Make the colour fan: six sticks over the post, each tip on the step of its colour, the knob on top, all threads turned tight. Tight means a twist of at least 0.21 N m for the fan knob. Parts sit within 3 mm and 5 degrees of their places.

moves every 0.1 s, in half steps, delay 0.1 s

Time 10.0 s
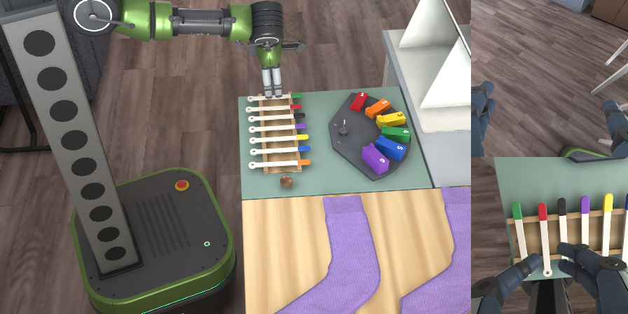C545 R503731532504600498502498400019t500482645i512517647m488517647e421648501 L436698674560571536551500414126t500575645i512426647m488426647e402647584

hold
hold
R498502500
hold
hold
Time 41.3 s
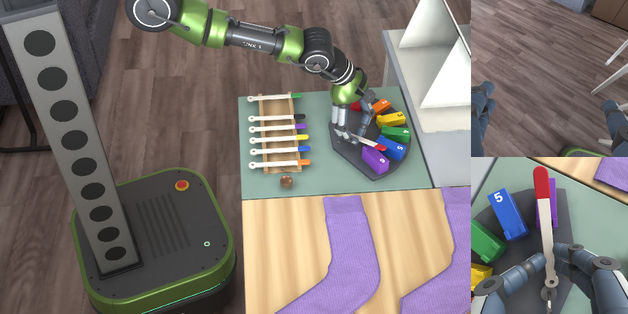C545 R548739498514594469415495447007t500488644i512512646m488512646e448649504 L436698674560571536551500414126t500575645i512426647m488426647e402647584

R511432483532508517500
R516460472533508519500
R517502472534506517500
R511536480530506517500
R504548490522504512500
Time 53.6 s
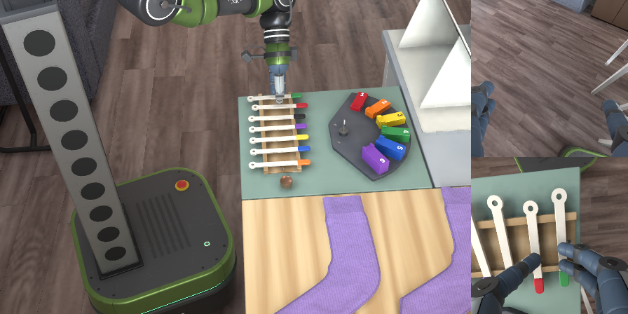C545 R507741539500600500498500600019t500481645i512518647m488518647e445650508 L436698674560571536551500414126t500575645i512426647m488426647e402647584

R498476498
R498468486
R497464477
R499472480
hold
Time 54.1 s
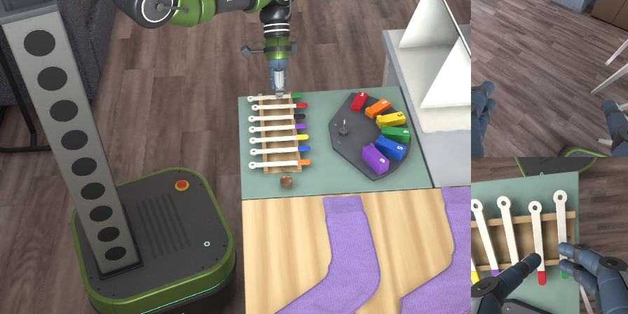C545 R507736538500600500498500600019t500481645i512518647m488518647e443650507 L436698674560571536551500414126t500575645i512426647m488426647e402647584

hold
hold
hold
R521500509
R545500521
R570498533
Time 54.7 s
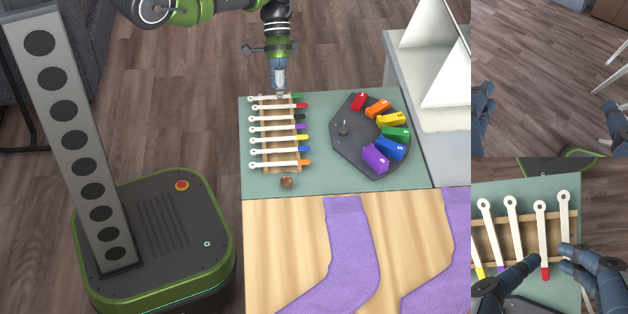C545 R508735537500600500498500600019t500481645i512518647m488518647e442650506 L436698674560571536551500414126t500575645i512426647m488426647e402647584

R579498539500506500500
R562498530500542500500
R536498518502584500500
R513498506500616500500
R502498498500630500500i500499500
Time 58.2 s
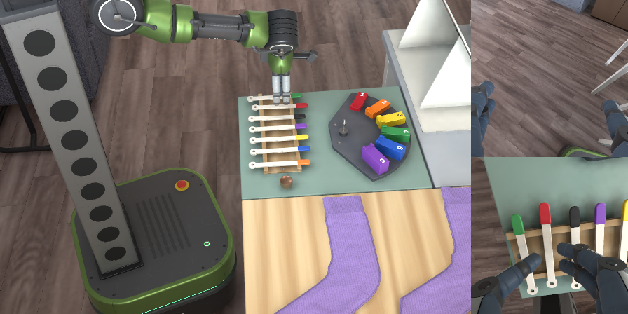C545 R508739534500600497499497400019t500481645i512517647m488518647e430649502 L436698674560571536551500414126t500575645i512426647m488426647e402647584

R498542500
R498530500
hold
hold
hold
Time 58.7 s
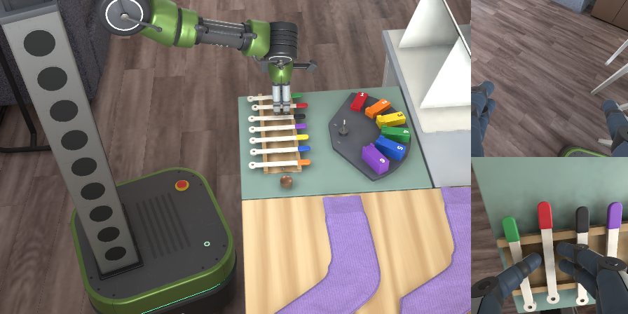C545 R508745534500600497499497400019t500481645i512517647m488518647e433650503 L436698674560571536551500414126t500575645i512426647m488426647e402647584

hold
R500500500t500505500i500495500m500495500
R502500498
Rt500505500i500495500m500495500
R502498498t500505500i500495500m500494500
R502498500t500501500i500495500m500494500
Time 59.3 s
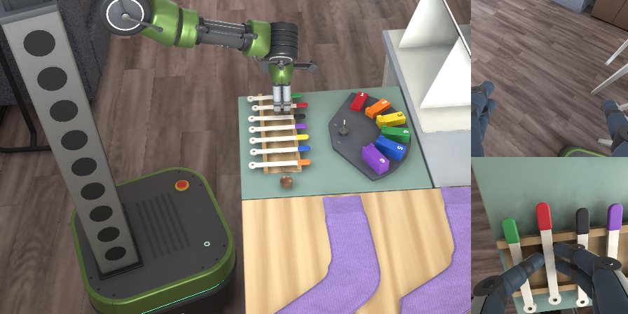C545 R508746534500600497499497400010t500486646i512513647m488514647e433650503 L436698674560571536551500414126t500575645i512426647m488426647e402647584

R502496500t500503499i500498499m500498499
R502486500t500508496i500494497m500494497
R502472498500498498500t500515493i500491495m500491495
R503454496498486498500t500516493i500489495m500489495
R509442495498470498500
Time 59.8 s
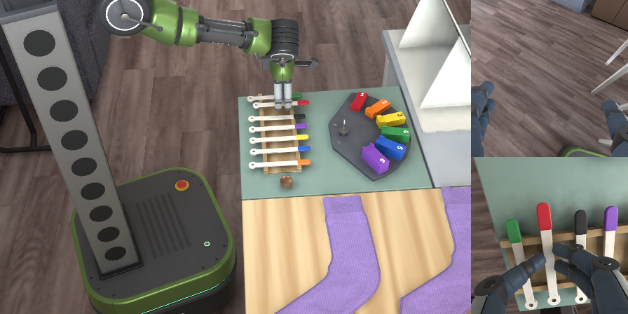C545 R509743534500600497500497400007t500487645i512511646m488512646e433650503 L436698674560571536551500414126t500575645i512426647m488426647e402647584

R521438493498460500500t500514494
R536444489498454500500
R551458486498452500500
R562472481498452500500
R568484482498450500500
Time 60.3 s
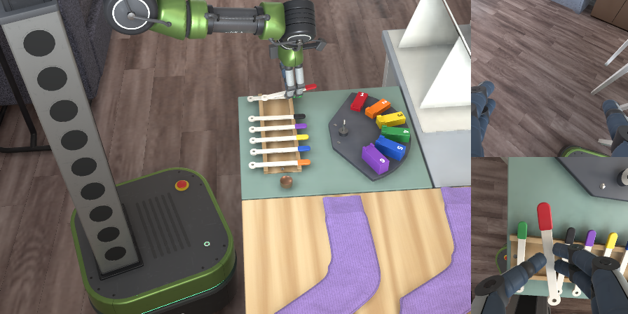C545 R515733532502600496528495404007t500488645i512512646m488512646e436650503 L436698674560571536551500414126t500575645i512426647m488426647e402647584

R570492481498450500500
R570496481496452499500
R570498479496452499500
R570498481496452499500
R570498481498452498500
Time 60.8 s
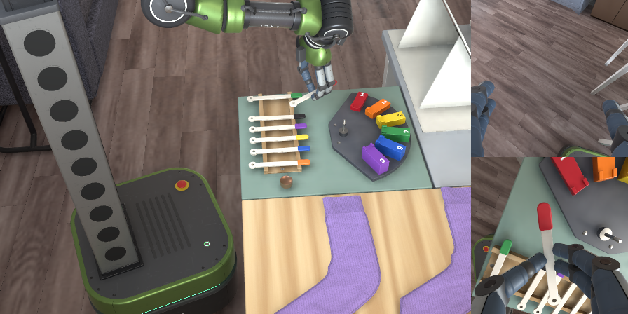C545 R530731528504600495558493419007t500488645i512512646m488512646e454649506 L436698674560571536551500414126t500575645i512426647m488426647e402647584

R568498480498452498500
R568498478498452500500
R568500478498452500500
R566504480498452500500
R553510486498462500500
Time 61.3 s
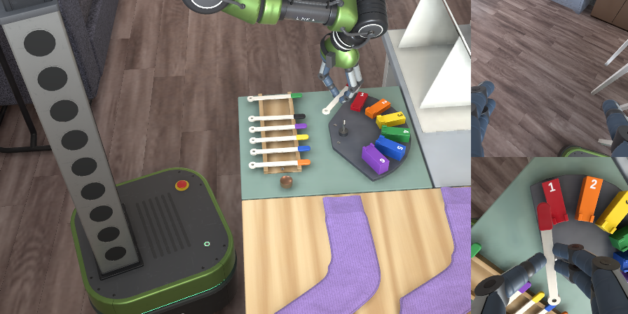C545 R544732524507600496582492443007t500488645i512512646m488512646e473643508 L436698674560571536551500414126t500575645i512426647m488426647e402647584

R536514489498472500500
R519512495498484500500
hold
hold
hold
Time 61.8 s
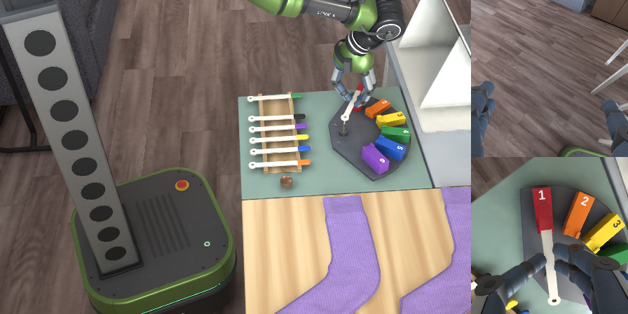C545 R550734523507600496590492457007t500488645i512512646m488512646e485637509 L436698674560571536551500414126t500575645i512426647m488426647e402647584

hold
hold
R498500500
R500502500502502500500
R498504500
R498506500
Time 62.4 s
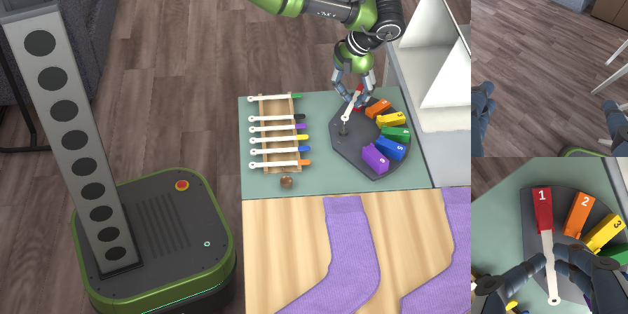C545 R550734523507600496590492456007t500488645i512512646m488512646e486637509 L436698674560571536551500414126t500575645i512426647m488426647e402647584

R498510500
R498510500
R498508500
hold
hold
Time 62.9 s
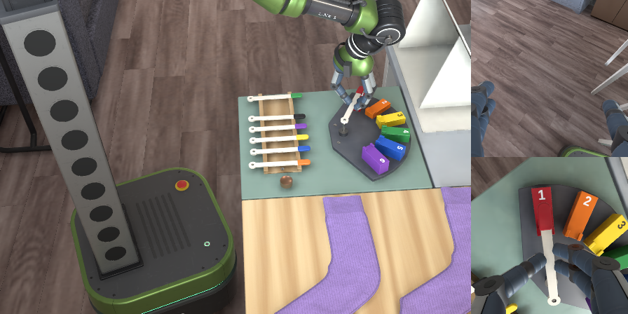C545 R550736523507600497589492456007t500488645i512512646m488512646e488636509 L436698674560571536551500414126t500575645i512426647m488426647e402647584

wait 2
R498502500
R498506500
R498510500
R498510500
R498510500
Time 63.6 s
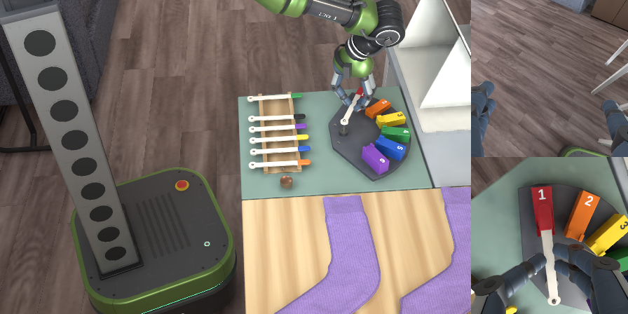C545 R550738523507600497589492456007t500488645i512512646m488512646e489635509 L436698674560571536551500414126t500575645i512426647m488426647e402647584

R498510500t500513495i500488495m500488495
hold
hold
hold
hold
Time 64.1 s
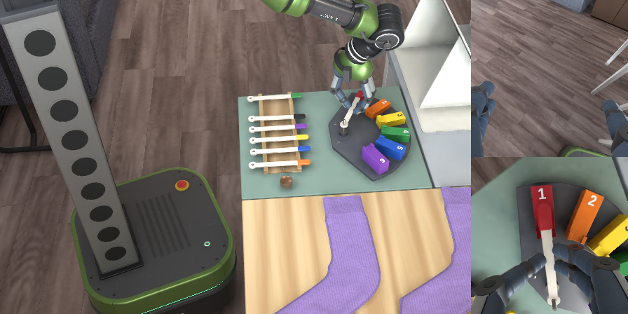C545 R550740523507600497589492456007t500488645i512511646m488511646e491634509 L436698674560571536551500414126t500575645i512426647m488426647e402647584

R498506500
R498514500
R498520500
R498520500
hold
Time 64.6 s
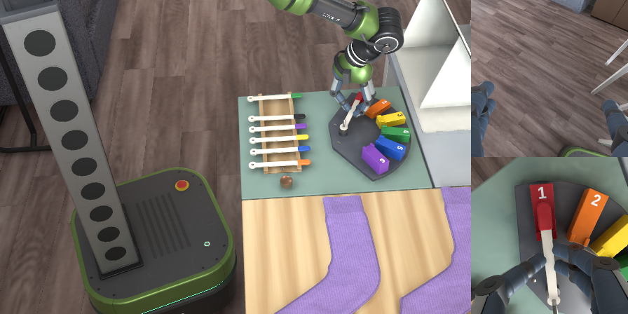C545 R550742523507600497589492456007t500488645i512511646m488511646e494632510 L436698674560571536551500414126t500575645i512426647m488426647e402647584

R498506500
hold
hold
hold
hold
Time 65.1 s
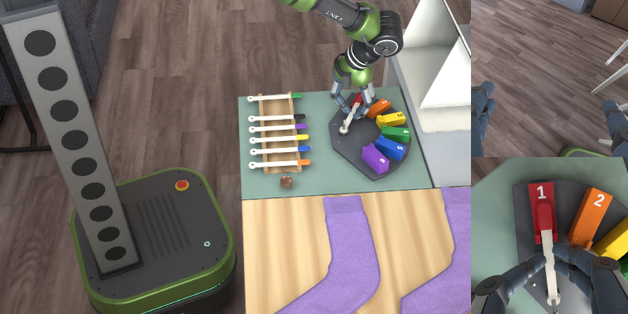C545 R550744523507600497589492456007t500488645i512511646m488511646e498628510 L436698674560571536551500414126t500575645i512426647m488426647e402647584

Rt500507498i500494498m500494498
Rt500499500i500499500m500499500
Rt500499500i500502500m500502500
R498496500t500498500i500503500m500503500
R498484500t500497500i500504500m500504500
R496470499500504500500
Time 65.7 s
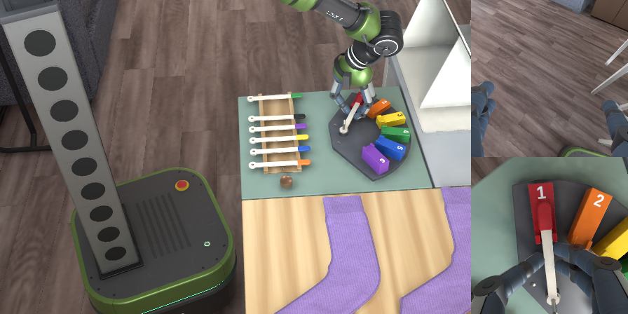C545 R551743523507600497589492456011t500485646i512513647m488513647e499628510 L436698674560571536551500414126t500575645i512426647m488426647e402647584

R489448494502514500500i500503500m500503500
R478434484502528500500
R461436468502538500500t500499500
R442450455502544500500
R430472442502546502500t500499500
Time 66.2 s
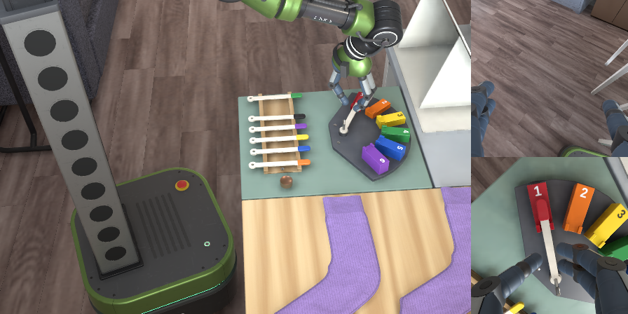C545 R548734521507600497584493446017t500483646i512517647m488517647e482639507 L436698674560571536551500414126t500575645i512426647m488426647e402647584

R425488438502548502500
R421498435502548502500
R421500437500548500500
R421502437500548500500
R423502437500548500500
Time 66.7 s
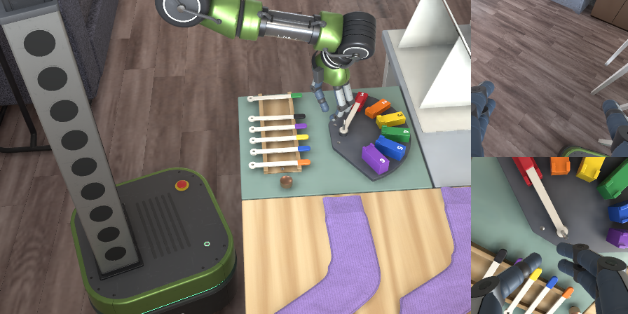C545 R534731509504600496562494422018t500482646i512517647m488517647e461647502 L436698674560571536551500414126t500575645i512426647m488426647e402647584

R423502435502548502500
R423502435502548502500
R423504435502548502500
R423506437502546500500
R425512438500546500500
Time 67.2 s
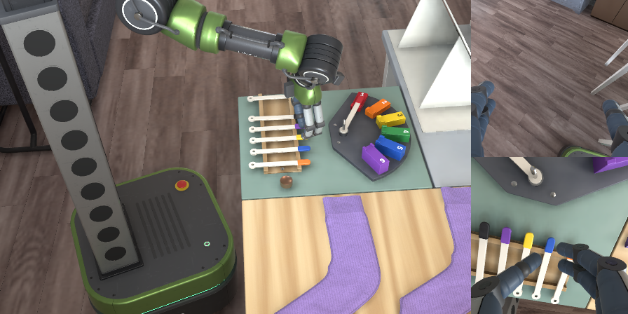C545 R519732496502600496533496406018t500482646i512517647m488517647e444650503 L436698674560571536551500414126t500575645i512426647m488426647e402647584

R430520442500544500500
R446530457500538502500
R464534472500528502500
R482526485
R491514493500508500500
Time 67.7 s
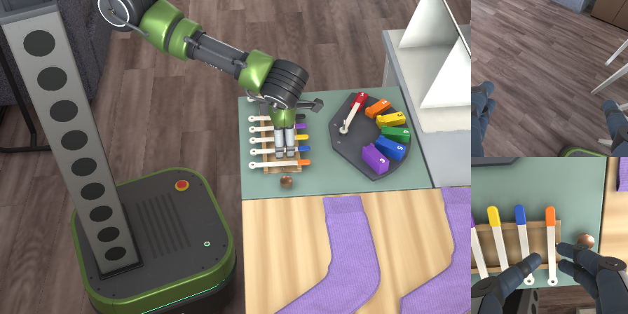C545 R506736486500600497505497400018t500482646i512517647m488517647e435650506 L436698674560571536551500414126t500575645i512426647m488426647e402647584

hold
hold
hold
R498516500
R500532502
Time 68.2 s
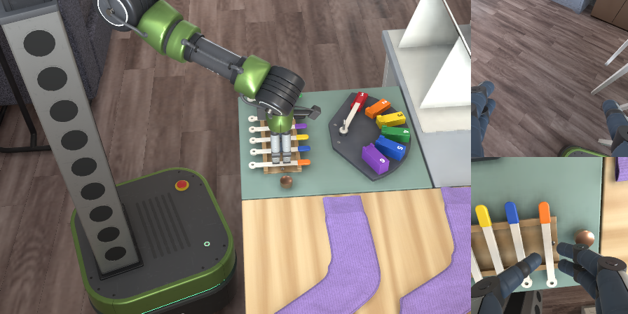C545 R505738485500600497501497400018t500482646i512517647m488517647e435650506 L436698674560571536551500414126t500575645i512426647m488426647e402647584

R500542500
R500540500
R500528500
hold
hold
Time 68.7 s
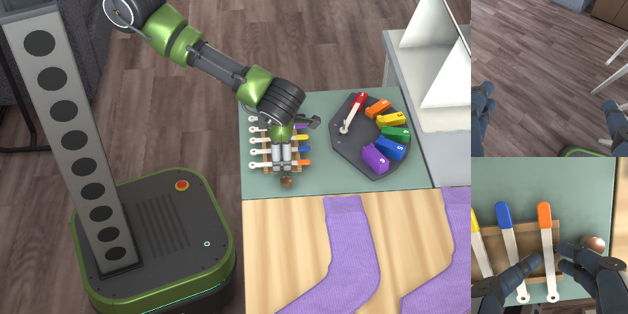C545 R506745485500600497501497400018t500482646i512517647m488517647e437650505 L436698674560571536551500414126t500575645i512426647m488426647e402647584

hold
hold
Rt500505500i500495500m500495500
R500498500
R502498500t500505500i500495500m500495500
Rt500506500i500495500m500495500
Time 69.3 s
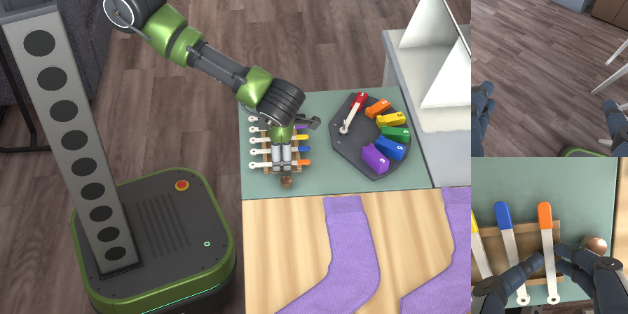C545 R506745485500600497501497400011t500485646i512514647m488514647e438650505 L436698674560571536551500414126t500575645i512426647m488426647e402647584

R502500498t500501500i500495500m500494500
R502498498t500506497i500496498m500496498
R502486498t500511494i500492496m500492496
R502470500t500517492i500490495m500490495
R509444506498490500500t500515493i500489495m500489495
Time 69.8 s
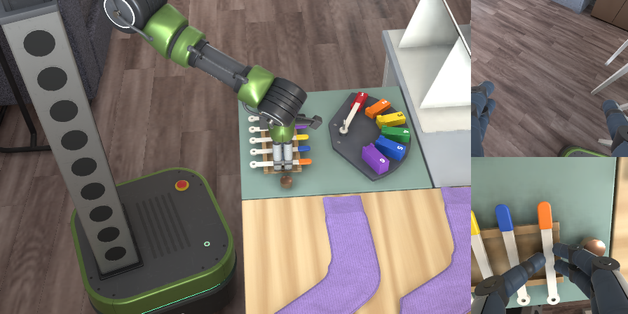C545 R506744485500600497501497400007t500487645i512512647m488512647e438650504 L436698674560571536551500414126t500575645i512426647m488426647e402647584

R520426515498480500500t500514494m500488495
R549430536498470500500i500488495
R578444557498464500500
R604468573498460500500
R617484581498458500500
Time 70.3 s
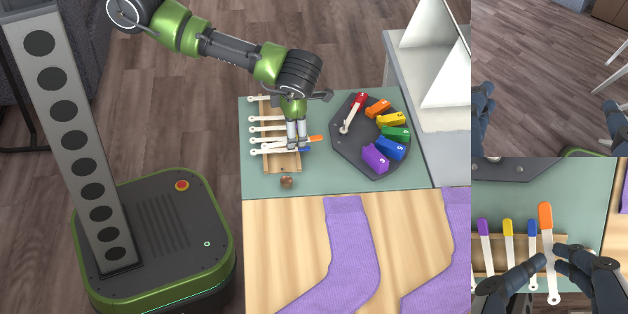C545 R515732491501600495518495402007t500488645i512512646m488512647e439650504 L436698674560571536551500414126t500575645i512426647m488426647e402647584

R622494584498456500500
R622496584498456498500
R621496584498456498500
R615496581498458498500
R604498575498462498500
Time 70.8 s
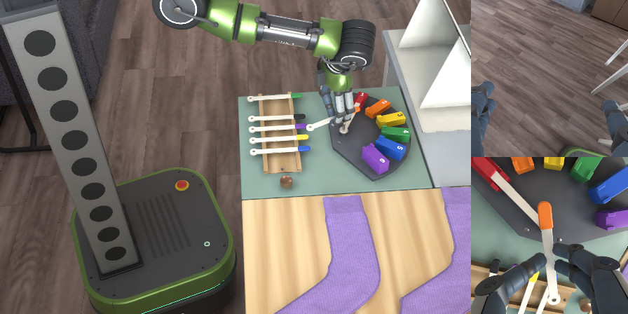C545 R540732507503600494546493412006t500488645i512512646m488512647e462647502 L436698674560571536551500414126t500575645i512426647m488426647e402647584

R587502564498468498500
R564510546500476498500
R542514531500484500500
R522512516
R509506505500496500500
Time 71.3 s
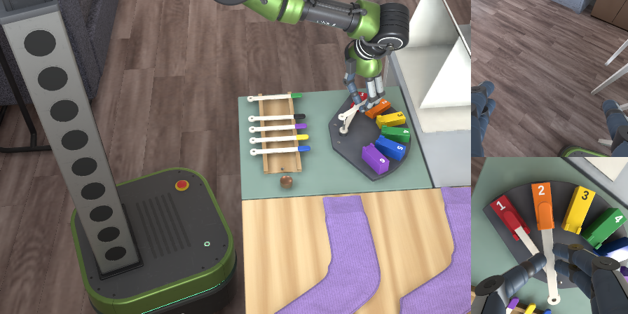C545 R555733518505600493562492422006t500488645i512512646m488512647e485638505 L436698674560571536551500414126t500575645i512426647m488426647e402647584

hold
hold
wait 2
R496502499
R496504499498500500500
R496506499
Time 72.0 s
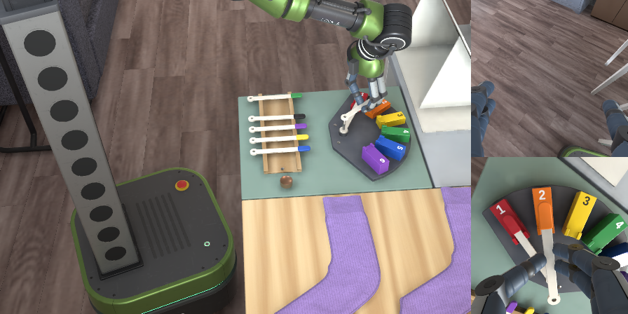C545 R556734519505600494563492423006t500488645i512512646m488512647e488636506 L436698674560571536551500414126t500575645i512426647m488426647e402647584

R498506500
R498508500
R498510500t500513495
R498508500
hold
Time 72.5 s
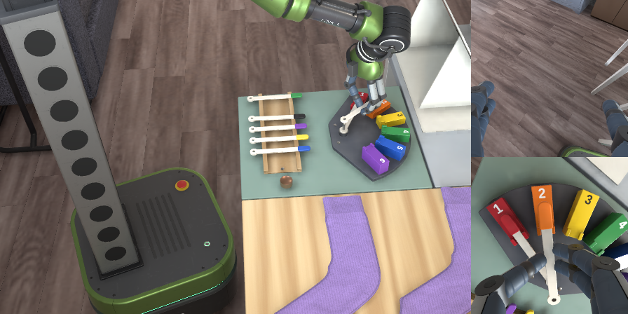C545 R555736518505600493563491423007t500488645i512512646m488512647e489635506 L436698674560571536551500414126t500575645i512426647m488426647e402647584

hold
hold
hold
R498502500
R498506500500500498500
R498508500
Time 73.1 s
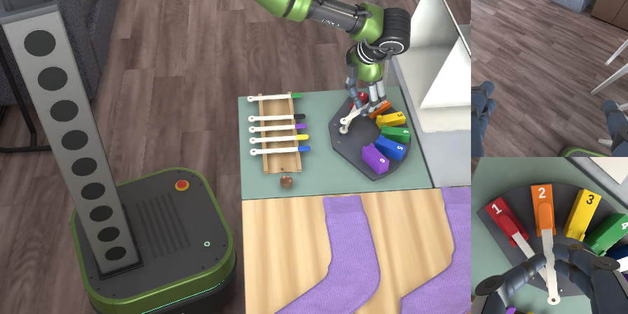C545 R556737518505600493563491423007t500488645i512512646m488512647e490635506 L436698674560571536551500414126t500575645i512426647m488426647e402647584

R498510500
R498510500
R498510500
hold
hold
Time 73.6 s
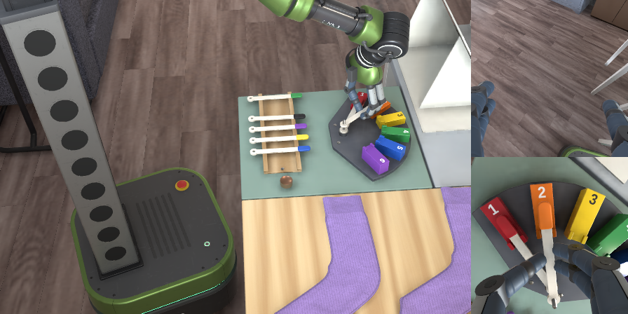C545 R556739518505600493563491423007t500488645i512512646m488512647e492634506 L436698674560571536551500414126t500575645i512426647m488426647e402647584

hold
hold
R498504500
R498510500
R498514500
R498514502
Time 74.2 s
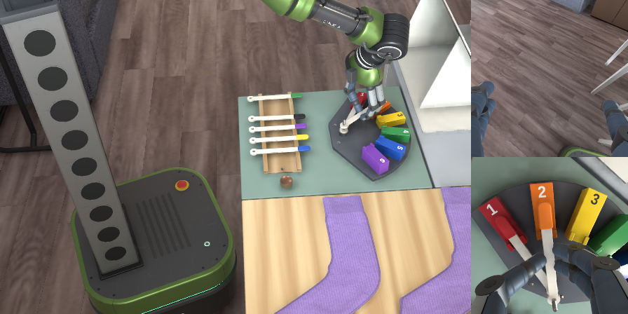C545 R556740518506600493563491423007t500488645i512512646m488512647e493632506 L436698674560571536551500414126t500575645i512426647m488426647e402647584

hold
hold
hold
hold
hold
hold
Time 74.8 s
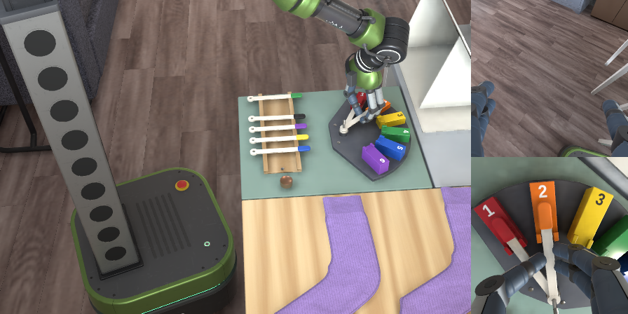C545 R556742519506600493563491423007t500488645i512512646m488512647e497630506 L436698674560571536551500414126t500575645i512426647m488426647e402647584

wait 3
Rt500506498i500494498m500493498
Rt500501500i500499500m500499500
Rt500499500i500502500m500502500
R496494499t500497500i500503500m500503500
R498484500t500496499i500504499m500504499
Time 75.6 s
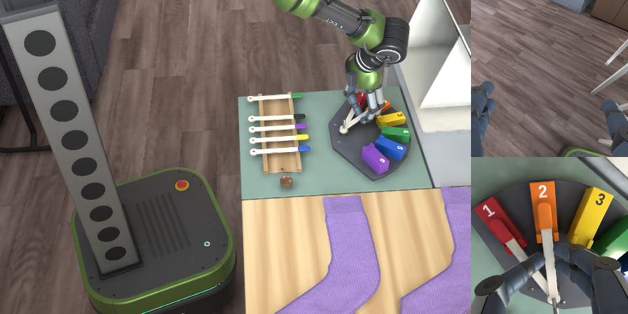C545 R556742519506600493563491423010t500486646i512513647m488513647e497630506 L436698674560571536551500414126t500575645i512426647m488426647e402647584

R494470499500502500500i500503500
R485452496502510500500
R467438491502520500500t500498500m500502500
R438440484502530500500i500501500
R405456475502538500500t500499501
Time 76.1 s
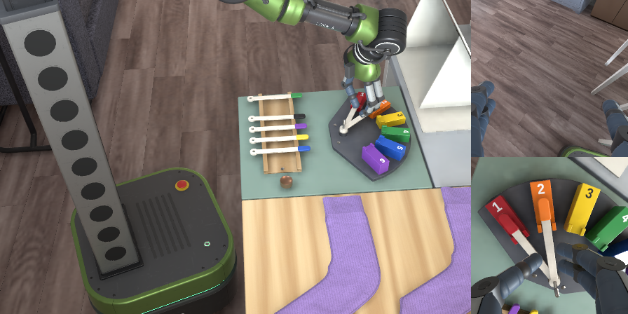C545 R553735518505600493558492419017t500482645i512516647m488517646e486637505 L436698674560571536551500414126t500575645i512426647m488426647e402647584

R377478469504544501500
R362492464504546501500
R358500464504548503500
R356502463504548503500
R362510464504546503500
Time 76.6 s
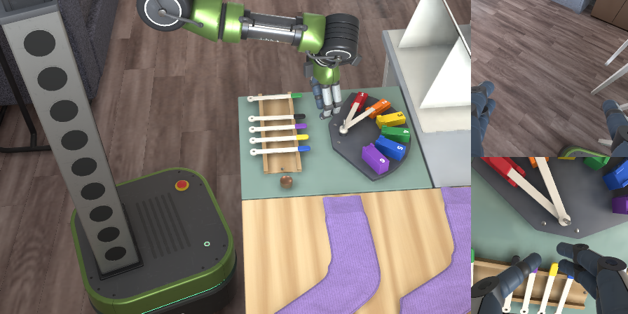C545 R529731511502600494531494405019t500481646i512517647m488517646e454649503 L436698674560571536551500414126t500575645i512426647m488426647e402647584

R372516466504544501500
R397526474502538500500
R428534481502528500500
R459532490502518500500
R481522495
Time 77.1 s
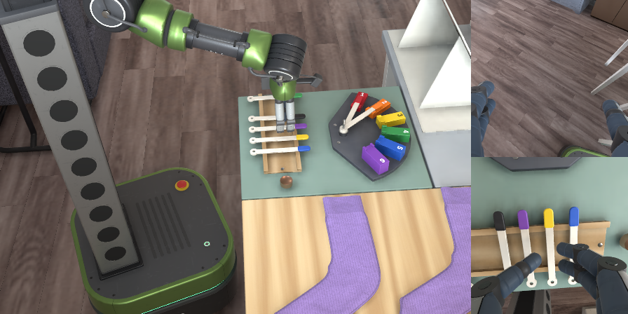C545 R507736506500600497505497400019t500481646i512517647m488517646e430649506 L436698674560571536551500414126t500575645i512426647m488426647e402647584

hold
hold
hold
R498500500
R498504500
R498518498
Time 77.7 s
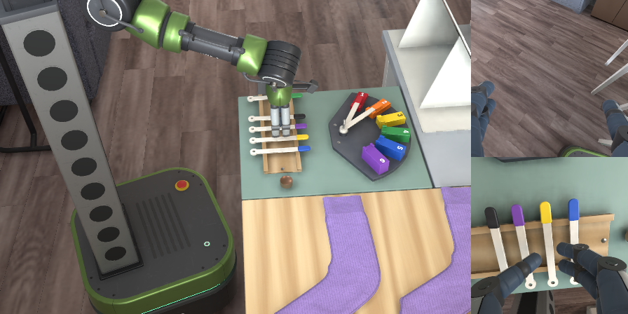C545 R506738506500600497502497400019t500481646i512517647m488517646e428649506 L436698674560571536551500414126t500575645i512426647m488426647e402647584

R500532498
R500540498
R500538498
R498526500
R498514500
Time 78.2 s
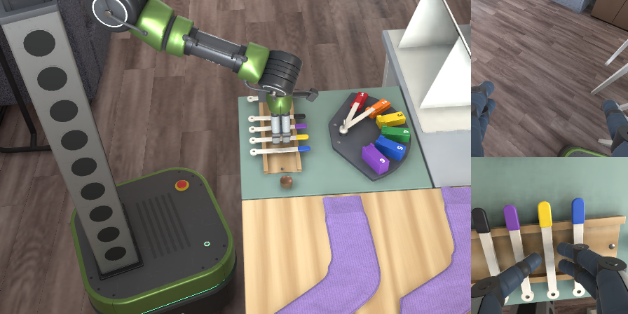C545 R506744505500600497502497400019t500481646i512517647m488517646e431649506 L436698674560571536551500414126t500575645i512426647m488426647e402647584

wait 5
R500500500
hold
hold
R500500498t500501500i500499500
Rt500505500i500495500m500496500
R502500498
Rt500506500i500495500m500496500
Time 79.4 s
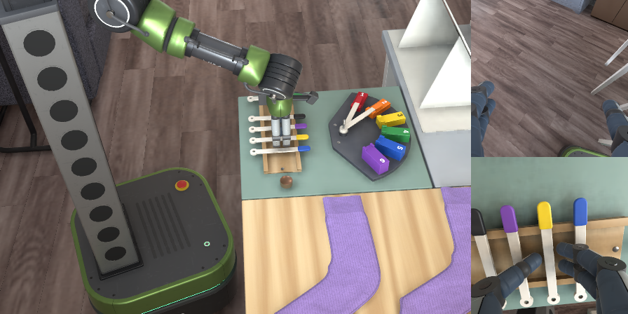C545 R506745505500600497502497400017t500483646i512516647m488517646e432650505 L436698674560571536551500414126t500575645i512426647m488426647e402647584

R504500501t500506500i500495500m500495500
Rt500501500i500498500
R502496500t500503498i500497499m500498499
R502486500t500509495i500493496m500494497
R502470500t500515493i500489495m500491496
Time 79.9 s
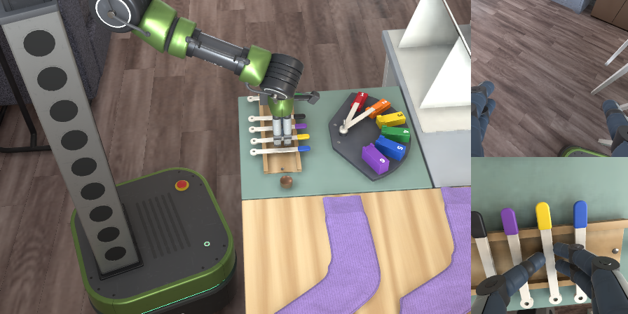C545 R507745505500600497502497400009t500486646i512512647m488513647e432650505 L436698674560571536551500414126t500575645i512426647m488426647e402647584

R508448501498496500500t500515493i500488495m500489496
R520432503498492500500
R550432506498490500500
R581444511498488500500t500513494
R611464513496486499500m500489495
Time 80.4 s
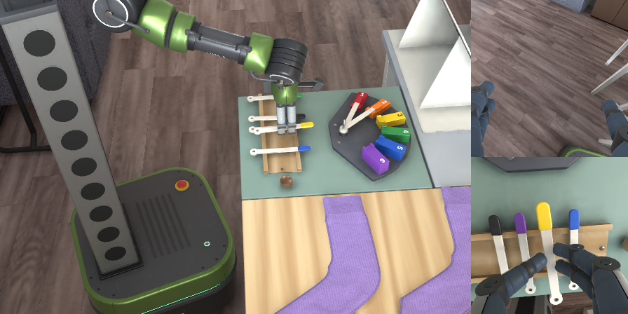C545 R510736506501600496506496400007t500489645i512512646m488513646e431650505 L436698674560571536551500414126t500575645i512426647m488426647e402647584

R627480518496486501500
R633492519496486501500
R633496519498486500500
R629496518498486500500
R623496517498486500500
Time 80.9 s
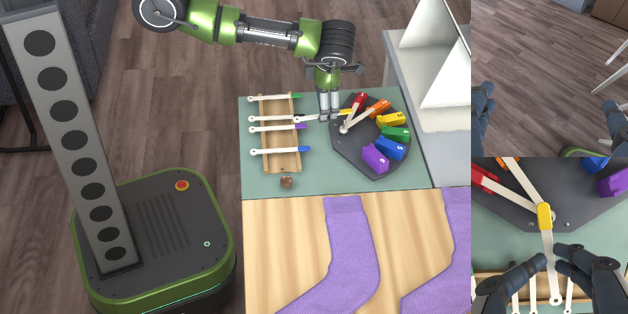C545 R535732509500600493515493401007t500489645i512512646m488513646e455648502 L436698674560571536551500414126t500575645i512426647m488426647e402647584

R609498515498488500500
R591504512498490498500
R566510508498492498500
R541514507
R520512503
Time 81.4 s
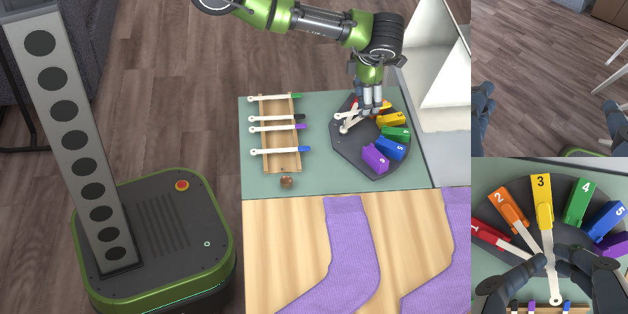C545 R556733512501600492523492403007t500489644i512512646m488513646e480640502 L436698674560571536551500414126t500575645i512426647m488426647e402647584

hold
hold
hold
hold
R498500500500502498500
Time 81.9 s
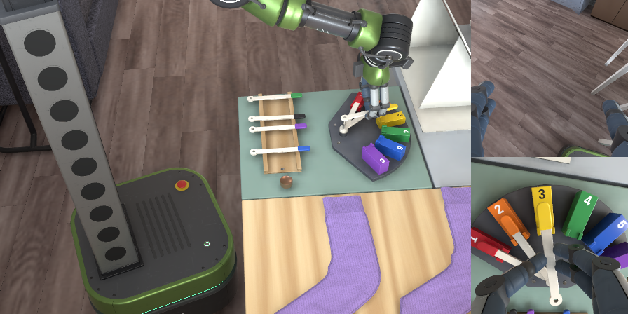C545 R559734512502600492524492403007t500489644i512512646m488513646e485638502 L436698674560571536551500414126t500575645i512426647m488426647e402647584

R498504500498506498500
R498506500
R498506502
R498508502
R498510500
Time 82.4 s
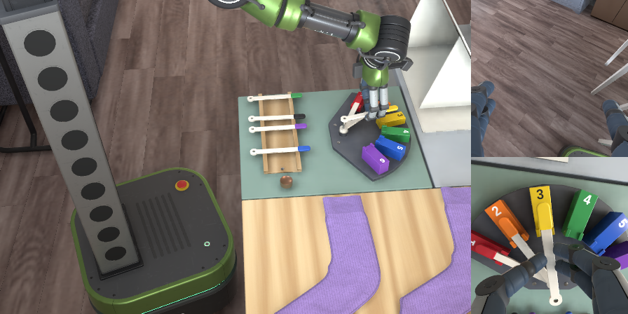C545 R559735512502600491521491403007t500489644i512512646m488513646e484638502 L436698674560571536551500414126t500575645i512426647m488426647e402647584

R498508500
hold
hold
Rt500512495i500487495
hold
hold
